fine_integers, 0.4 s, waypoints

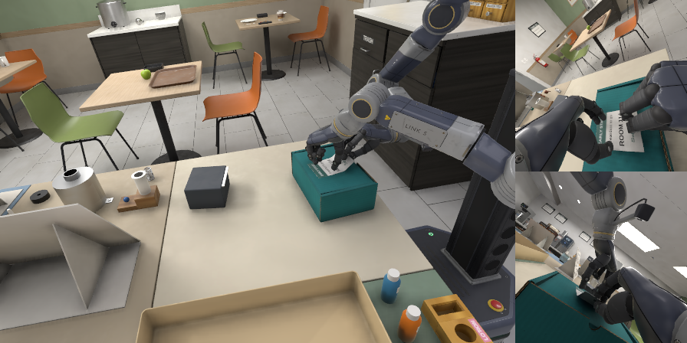R 454 -18 892, 78 4 -62, 62 3 78, 0, tips 15 41 123, 23 52 124, 6 53 124, -10 43 56, -22 42 51. L 519 -2 895, 1 -1 -100, -54 84 -1, 39, tips 15 -20 124, 24 -74 125, 7 -74 125, -10 -40 66, -21 -39 60. Base. Camera 779 657 1363, -9 -82 -57, -98 18 -11
45357,-1833,89180,16439,17327,8389,0,1486,4147,12307,2332,5234,12411,618,5330,12444,-976,4291,5607,-2200,4152,5063,51854,-187,89528,-8850,30084,-145,3933,1517,-1961,12424,2375,-7377,12512,658,-7411,12500,-969,-4032,6622,-2149,-3905,5960,0,0,0

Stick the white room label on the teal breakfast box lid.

45231,-1807,89024,16441,17343,8358,0,1430,4949,12010,2201,4681,12185,590,4981,12284,-996,4228,5593,-2173,4152,5054,51814,-876,87841,-8844,30071,-205,3934,1538,-1975,12456,2373,-7380,12511,661,-7424,12502,-972,-4035,6668,-2095,-3927,6020,2,1,0
